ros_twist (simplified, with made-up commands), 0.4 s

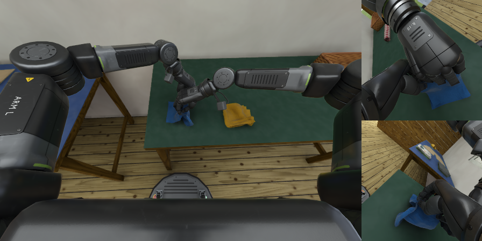R 417 -9 890, 0 20 -98, -2 98 20, 0, tips 14 47 121, 23 56 125, 4 57 126, -13 50 122, -27 51 109. L 504 -13 890, 0 19 -98, -3 98 19, 0, tips 15 -36 125, 22 -50 126, 4 -52 126, -13 -47 122, -28 -49 109. Base. Head 0 54. Camera 99 -1 1333, 52 0 -85, 0 -100 0

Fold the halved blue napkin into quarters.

right_twist: {linear: {x: 0.003, y: -0.096, z: -0.091}, angular: {x: 0.26, y: 0.00, z: 0.00}}
right_gripper: {position: 0.000}
right_thumb: {thumb_x: 0.000, thumb_y: 0.000, thumb_z: 0.000}
right_index: {index_x: 0.000, index_y: 0.000, index_z: 0.000}
right_middle: {middle_x: 0.000, middle_y: 0.000, middle_z: 0.000}
right_ring: {ring_x: 0.000, ring_y: 0.000, ring_z: 0.000}
right_little: {little_x: 0.000, little_y: 0.000, little_z: 0.000}
left_twist: {linear: {x: 0.003, y: -0.097, z: -0.091}, angular: {x: 0.26, y: 0.01, z: 0.00}}
left_gripper: {position: 0.000}
left_thumb: {thumb_x: 0.000, thumb_y: 0.000, thumb_z: 0.000}
left_index: {index_x: 0.000, index_y: 0.000, index_z: 0.000}
left_middle: {middle_x: 0.000, middle_y: 0.000, middle_z: 0.000}
left_ring: {ring_x: 0.000, ring_y: 0.000, ring_z: 0.000}
left_little: {little_x: 0.000, little_y: 0.000, little_z: 0.000}
cmd_vel: {linear: {x: 0.000, y: 0.000}, angular: {z: 0.000}}
head: {pan: 0.00, tilt: 0.00}
